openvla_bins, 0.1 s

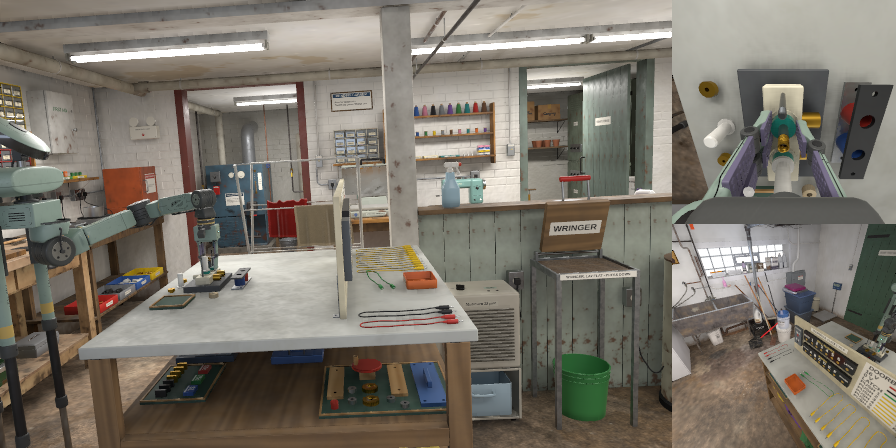R -469 150 1949, 6 99 14, 100 -6 -4, 30. Base. Camera 1316, -6 -99 -13

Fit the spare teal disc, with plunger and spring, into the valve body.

128 128 128 128 128 128 95 128 128 128
